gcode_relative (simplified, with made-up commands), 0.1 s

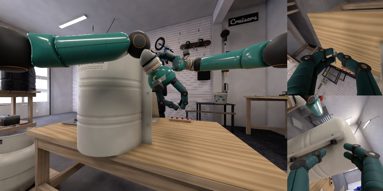R 653 -162 1028, -2 100 0, 36 1 93, 40, tips 0 -29 145, 12 28 146, -12 28 146. L 488 -184 824, 14 -62 -77, 59 68 -43, 5, tips 0 13 146, 12 -11 147, -12 -8 147. Base. Head -9 0. Camera 173 -13 857, 99 -15 0, -15 -99 0

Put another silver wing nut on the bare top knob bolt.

T2 G91 G1 X0.4 Y3.9 Z17.0 A-4.6 B1.0 C4.8 S0.0
T2 M100 (thumb) 0.0 1.0 0.0
T2 M100 (index) 0.0 -1.0 -0.6
T2 M100 (middle) 0.0 -1.5 0.2
